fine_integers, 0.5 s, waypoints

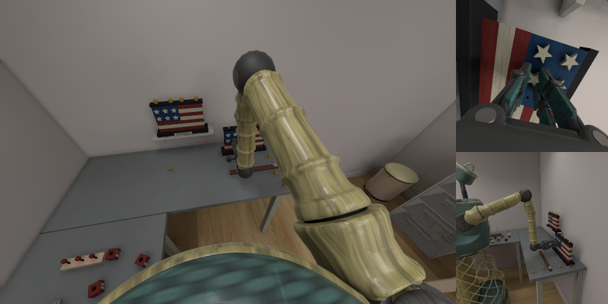R 839 -213 109, 100 -3 0, 0 -1 100, 16. Base. Head -12 44. Camera 131 -17 726, 71 -15 -69, -20 -98 0
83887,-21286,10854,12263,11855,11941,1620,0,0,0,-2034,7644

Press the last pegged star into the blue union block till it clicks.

83742,-21295,10819,12249,11787,11919,3139,-22,1,-6,-2031,7643
